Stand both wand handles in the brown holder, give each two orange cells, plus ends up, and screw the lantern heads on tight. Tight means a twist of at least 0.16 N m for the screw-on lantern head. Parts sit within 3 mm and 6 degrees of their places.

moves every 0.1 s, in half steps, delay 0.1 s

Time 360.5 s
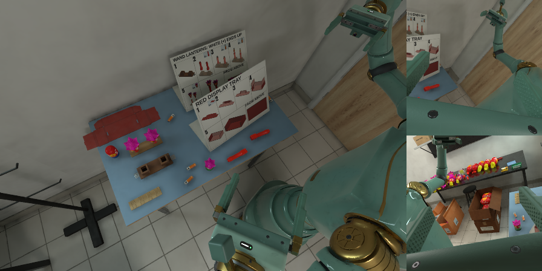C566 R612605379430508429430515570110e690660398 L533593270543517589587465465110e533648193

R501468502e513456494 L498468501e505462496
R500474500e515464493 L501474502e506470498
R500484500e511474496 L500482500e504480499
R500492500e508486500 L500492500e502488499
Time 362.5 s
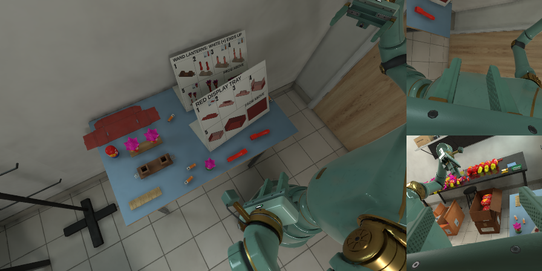C566 R611599379430508429431515571110e693648397 L549626281544552573556420522035e540647189

L500596548462480480500
L498594549465480482500e480460508
L498592547467480483500e474480525
L494592548468478485500e472518544
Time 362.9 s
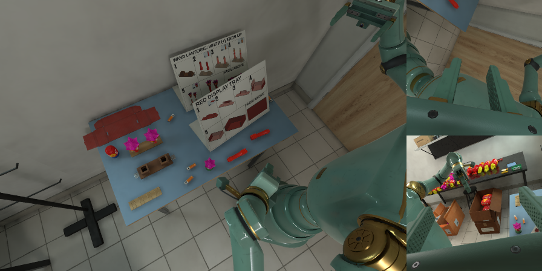C566 R611599379430508429431515571110e693648397 L549647290544563564539423550035e538640188

L492594549466476485500e473548563
L491596551467476487500
L491596551467476487500
L491596551467474489500
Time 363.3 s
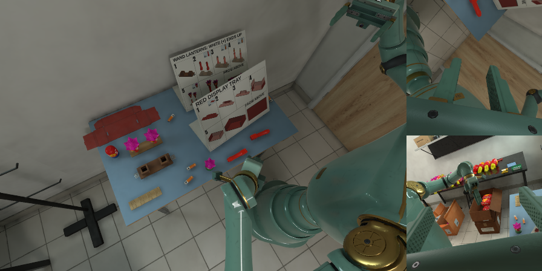C566 R611599379430508429431515571110e693648397 L548668300542573554520434573035e533648200

L491596551465472490500
L488596550466472492500
L488596550468472491500
L488596550469470493500
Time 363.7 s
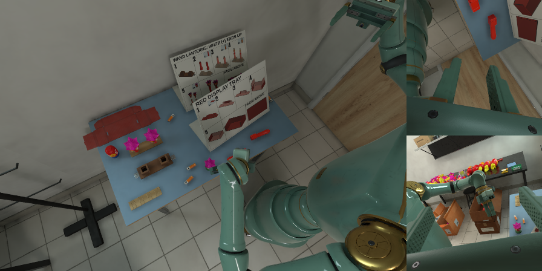C566 R611599379430508429431515571110e693648397 L546689311539582543499454589035e531658215

L488596548467470494500
L486596548467468496500
L486596548465466496500
L487594546466464498500
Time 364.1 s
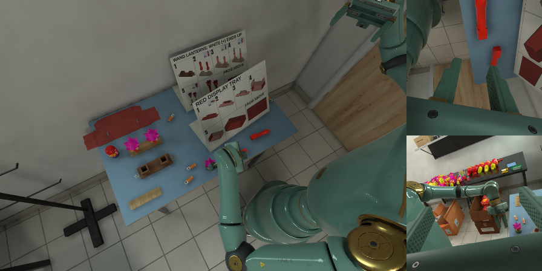C566 R611599379430508429431515571110e693648397 L543710321535588531476477594035e532666231

L490590541466464500500
L492574530473470500500
L495554518480478502500e523518545
L496530508490488503500e513512523
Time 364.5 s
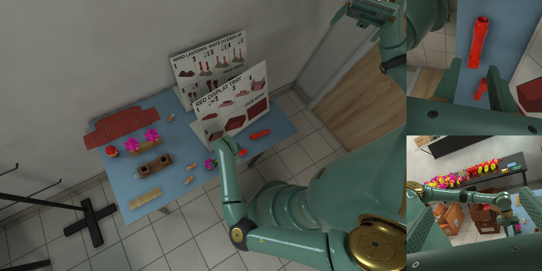C566 R611599379430508429431515571110e693648397 L541727328531593518454498589035e537670247

Le504504507
hold
L500498500500500500500
hold
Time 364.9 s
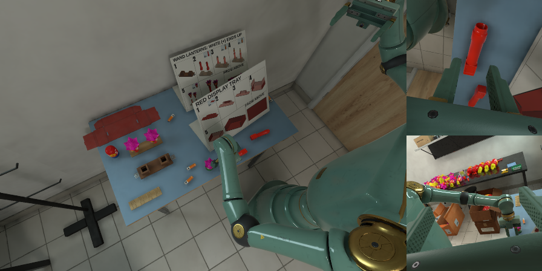C566 R611599379430508429431515571110e693648397 L541730329529594517451500587035e539672249

L500502500
L503524501
L506548505
L508562506
